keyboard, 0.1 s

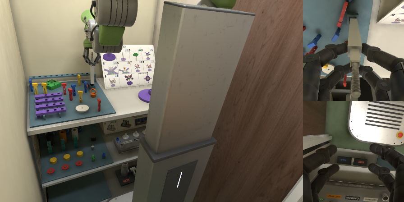R 176 804 937, 10 98 -18, -80 -3 -60, 50, tips 18 -33 147, 18 33 147, -18 33 147, -18 -33 147. L -307 433 1152, 9 99 -15, 87 0 48, 13, tips 18 16 146, 18 -14 145, -18 -5 145, -18 5 145. Base. Camera 1469, 6 49 87, 99 -13 0

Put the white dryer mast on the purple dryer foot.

L> d14 r3 e1 x13
